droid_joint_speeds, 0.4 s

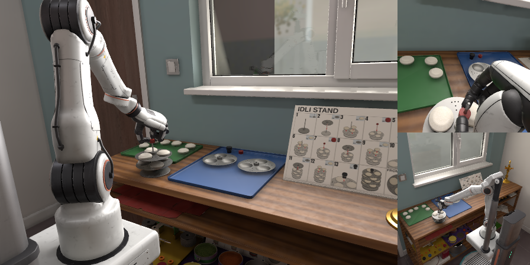R joints -34 4 122 -66 38 110, 583 259 954, 21 31 -92, 83 -56 0, 6, tips 24 47 154, 25 84 157, 9 64 89, -14 61 80, -31 60 73. Torso joints 461. Base. Camera -337 -601 1312, 80 54 -25, 54 -84 -6

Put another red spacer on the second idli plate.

[0.00, 0.14, 0.07, -0.27, -0.11, 0.39, 1.00, 0.000, 0.000, 0.000, 0.000, 0.000, 0.000, 0.000, 0.000, 0.000, 0.000, 0.000, 0.000, 0.000, 0.000, 0.000, 0.000, 0.000, 0.000, 0.000]
